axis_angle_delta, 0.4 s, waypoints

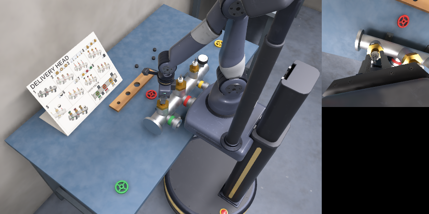R 279 162 996, 4 2 -100, 56 -83 0, 28. Base. Camera -166 812 2026, 33 -48 -81, -81 -59 2

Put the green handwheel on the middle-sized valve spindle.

position: 0.1 0.0 0.5; rotation: -0.03 -1.00 0.05 0.1; gripper: 3.6
base: 0.0 0.0 0.0
